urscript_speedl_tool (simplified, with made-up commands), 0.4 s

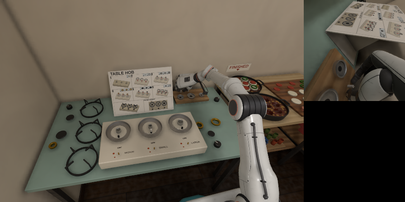R 231 716 923, 4 85 52, -100 1 6, 7, tips 21 46 177, 22 87 178, 9 62 106, -14 57 93, -30 56 85. Base. Camera 762, 0 67 74, 100 0 0

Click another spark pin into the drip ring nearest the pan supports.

speedl(in_tool([0.002, 0.001, 0.002, 0.00, 0.00, 0.00]), a=5)
rq_move(255)
set_thumb([0.000, 0.019, 0.000])
set_index([0.003, -0.017, 0.000])
set_middle([0.000, 0.000, 0.000])
set_ring([0.000, 0.000, 0.000])
set_little([0.000, 0.000, 0.000])
set_base([0.000, 0.000, 0.000])
